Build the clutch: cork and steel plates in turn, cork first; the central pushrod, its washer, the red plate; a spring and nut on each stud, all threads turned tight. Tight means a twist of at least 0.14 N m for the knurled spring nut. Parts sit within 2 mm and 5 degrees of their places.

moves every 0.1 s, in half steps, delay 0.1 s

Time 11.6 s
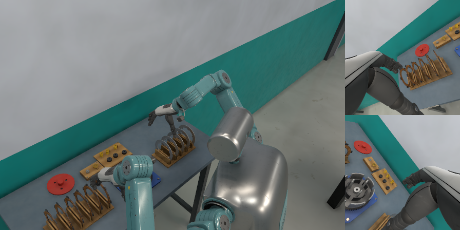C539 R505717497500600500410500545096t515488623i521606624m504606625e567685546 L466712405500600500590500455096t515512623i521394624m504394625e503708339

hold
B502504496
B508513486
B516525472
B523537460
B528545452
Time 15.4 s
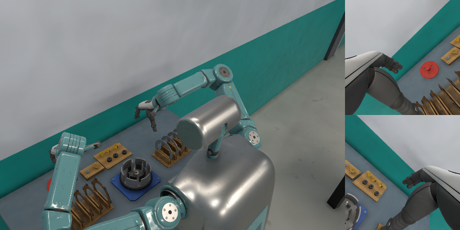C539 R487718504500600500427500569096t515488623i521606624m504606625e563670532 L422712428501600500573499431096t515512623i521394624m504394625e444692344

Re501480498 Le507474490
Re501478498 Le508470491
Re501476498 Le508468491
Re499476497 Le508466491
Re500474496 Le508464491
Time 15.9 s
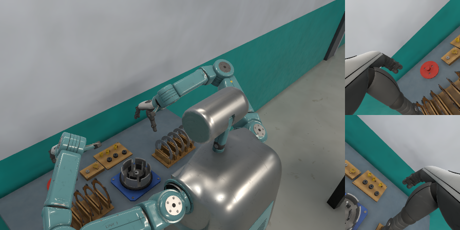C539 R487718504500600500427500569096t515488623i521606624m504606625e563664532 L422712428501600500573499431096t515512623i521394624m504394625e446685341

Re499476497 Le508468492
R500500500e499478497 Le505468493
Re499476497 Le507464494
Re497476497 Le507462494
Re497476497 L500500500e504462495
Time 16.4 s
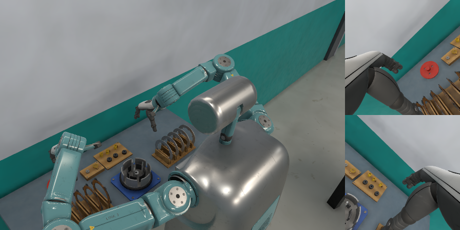C539 R487718504500600500427500569096t515488623i521606624m504606625e563658531 L422712428501600500573500431096t515512623i521394624m504394625e448675339

Re497476497 Le504462495
R500500500e497480497 Le503466497
R500498500e497484497 L500498500e503472499
Re499486497 Le503478499
Re499488497 Le500478500
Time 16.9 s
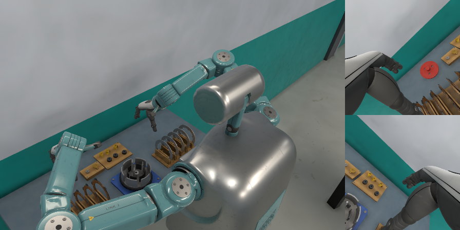C539 R487717504500600500427500569096t515488623i521606624m504606625e562652530 L422712428501600500573499431096t515512623i521394624m504394625e449666338

Re498490499 Le501482498
hold
Re499492497 Le501488498
Re499492497 Le500488500
L500496500
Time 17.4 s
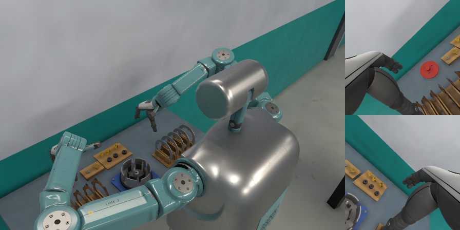C539 R487718504500600500427500569096t515488623i521606624m504606625e562650529 L422712428501600500573500431096t515512623i521394624m504394625e450662338

hold
R500498500
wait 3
Lm500503500
Li498500500m500520498
Li496500500m500547483
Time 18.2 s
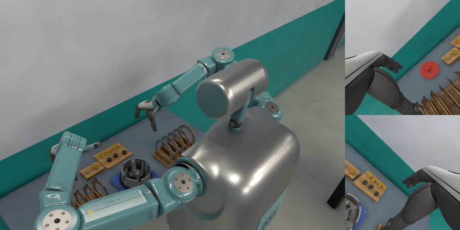C539 R487717504500600500427500569096t515488623i521606624m504606625e562649529 L422712428501600500573500431096t515512623i521394624m504394625e450661338

Li495500500m502557459
Li496500500m502542453
Lm502518465
hold
hold
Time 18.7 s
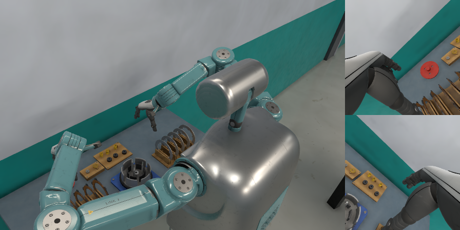C539 R487717504500600500427500569096t515488623i521606624m504606625e562649529 L422712428501600500573500431071t515512623i516395624m506456579e450661338

R520508515502484501500t500501500i500499500m500499500 L514512513487506501500t500499500i499505501
R541516531503468499500t500506501i500494501m500493500 L529524524471512501500t500494501i500511501
R552520540503462499500t500511501i500488501m500488500 L537530531467514501500t500488501i500516501
R550520541502460501500t500515501i500486501m500488500e583508530 L537530531467514501500t500485501i500514500
R547520538504460502500t500513500i500488500m500488500 L534532528467514501500t500487500i500513500
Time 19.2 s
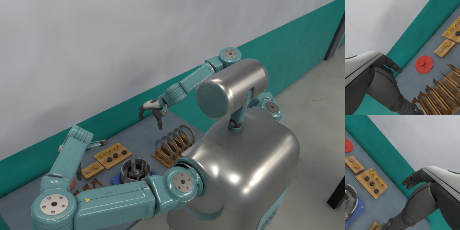C539 R493720510500600502416499554091t515493624i521599625m504600625e573651534 L427716431500599484568489427060t515507624i515406625m506457575e445658348

R548518536504460500500t500512500i500489500m500488500 L534532528467514501500t500488500i500513500
R549522537503462499500t500512500i500489500m500488500 L534534528465514500500t500487500i500513500
R548520541503462499500t500514500i500488500m500488500 L534532528467514501500t500487500i500511500
R549522539504460500500t500512500i500488500m500488500 L534534528467514501500t500489500i500505500
R549522539504460500500t500510500i500488500m500488500 L534534526467514501500t500499500i500500501
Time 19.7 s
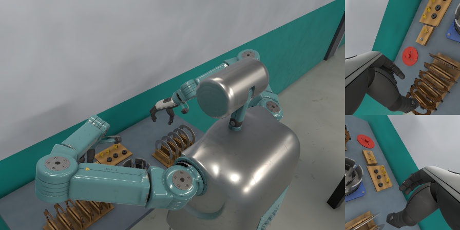C539 R506726520499600505402498520053t515513624i521580626m504582625e595654539 L436724438495589455558466426030t515486624i515425625m506457575e440653372

R549522539503462499500t500509500i500487500m500488500e566518498 L534536526467514501500t500494499i500509499m500500498
R548522541503462499500t500509500i500494500m500489500e563530497 L533538525468514499500t500501500i500502500m500499500e511510594
R549522539504460500500t500508500i500494500m500495500e553526495 L531538524468514499500t500496500e516512592
R549522539504458500500t500504500m500496500 L531538524467514501500t500494499i500504499m500499500
R549524539504460500500t500500499m500499500 L532540523467514501500t501483497i502516496m500500497
